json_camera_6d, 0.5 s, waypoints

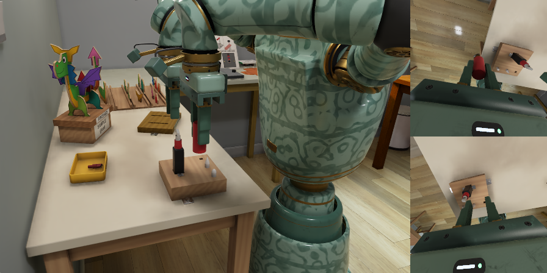R -79 -61 773, -2 93 38, -33 -36 87, 30. L -9 -4 593, -1 92 39, -33 -37 87, 25. Base. Camera 426, 2 -92 -39
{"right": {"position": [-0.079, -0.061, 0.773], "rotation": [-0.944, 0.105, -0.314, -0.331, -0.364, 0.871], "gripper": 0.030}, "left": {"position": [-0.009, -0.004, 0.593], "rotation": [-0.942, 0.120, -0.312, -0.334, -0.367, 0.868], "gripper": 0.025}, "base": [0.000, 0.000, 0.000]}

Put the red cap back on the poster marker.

{"right": {"position": [-0.115, -0.102, 0.869], "rotation": [-0.943, 0.105, -0.315, -0.331, -0.366, 0.870], "gripper": 0.105}, "left": {"position": [-0.045, -0.046, 0.688], "rotation": [-0.943, 0.120, -0.312, -0.334, -0.368, 0.868], "gripper": 0.000}, "base": [0.000, 0.000, 0.000]}
